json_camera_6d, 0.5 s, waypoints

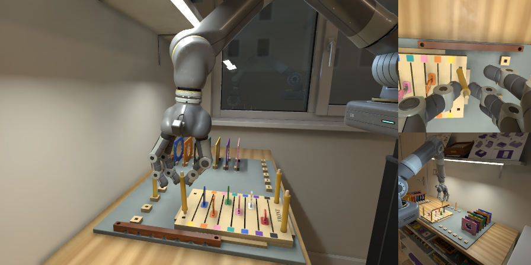R -39 104 530, -9 97 23, -97 -13 18, 7, tips 0 -16 176, 30 37 178, 0 14 180, -30 37 178. Base. Camera 361, 1 -98 -21
{"arm": {"position": [-0.039, 0.104, 0.530], "rotation": [-0.206, 0.205, -0.957, -0.975, -0.131, 0.181], "gripper": 0.007, "thumb": [0.000, -0.016, 0.176], "index": [0.030, 0.037, 0.178], "middle": [0.000, 0.014, 0.180], "ring": [-0.030, 0.037, 0.178]}, "base": [0.000, 0.000, 0.000]}

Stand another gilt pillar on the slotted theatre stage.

{"arm": {"position": [-0.038, 0.108, 0.530], "rotation": [-0.205, 0.204, -0.957, -0.971, -0.163, 0.174], "gripper": 0.000, "thumb": [0.000, -0.007, 0.172], "index": [0.030, 0.037, 0.178], "middle": [0.000, 0.001, 0.175], "ring": [-0.030, 0.037, 0.178]}, "base": [0.000, 0.000, 0.000]}
